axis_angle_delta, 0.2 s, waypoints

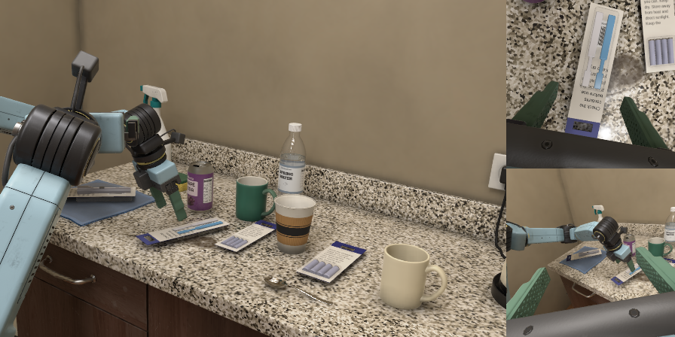R 349 -89 331, 6 99 -10, 100 -5 3, 110. L 480 247 72, 32 16 -93, 45 -90 0, 80. Camera 423 -854 492, 20 94 -28, 98 -20 5

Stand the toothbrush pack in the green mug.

right position: 0.0 0.0 0.0
left position: 0.9 0.4 -2.0
